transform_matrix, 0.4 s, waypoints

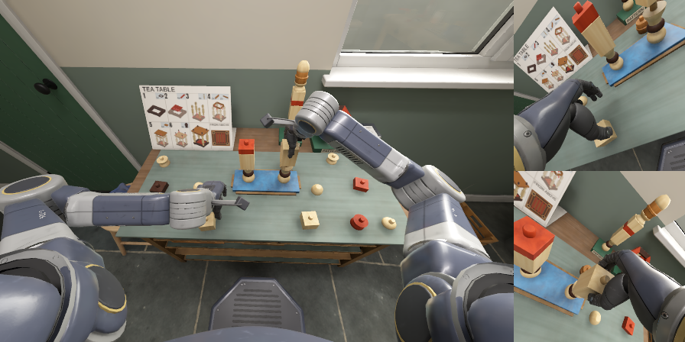R 543 -97 223, 0 0 -100, 100 1 0, 46, tips 15 15 124, 24 76 126, 6 77 125, -11 42 56, -22 42 51. L 371 130 124, 0 0 -100, -100 -5 0, 67, tips 15 -6 124, 24 -88 125, 6 -88 125, -10 -41 66, -21 -40 59. Base. Camera 110 3 635, 62 2 -78, 3 -100 0
right matrix: -0.006 1.000 0.001 0.543 1.000 0.006 -0.004 -0.097 -0.004 0.001 -1.000 0.223; gripper: 0.046; thumb: 0.015 0.015 0.124; index: 0.024 0.076 0.126; middle: 0.006 0.077 0.125; ring: -0.011 0.042 0.056; little: -0.022 0.042 0.051
left matrix: 0.051 -0.999 0.003 0.371 -0.999 -0.051 -0.002 0.130 0.003 -0.003 -1.000 0.124; gripper: 0.067; thumb: 0.015 -0.006 0.124; index: 0.024 -0.088 0.125; middle: 0.006 -0.088 0.125; ring: -0.010 -0.041 0.066; little: -0.021 -0.040 0.059
base: 0.000 0.000 0.000

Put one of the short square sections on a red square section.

right matrix: -0.008 1.000 0.000 0.543 1.000 0.008 -0.003 -0.098 -0.003 0.000 -1.000 0.223; gripper: 0.032; thumb: 0.017 0.042 0.118; index: 0.023 0.063 0.123; middle: 0.005 0.063 0.122; ring: -0.011 0.043 0.056; little: -0.021 0.041 0.052
left matrix: 0.158 -0.987 0.003 0.348 -0.987 -0.158 0.002 0.191 -0.001 -0.003 -1.000 0.085; middle: 0.006 -0.087 0.125
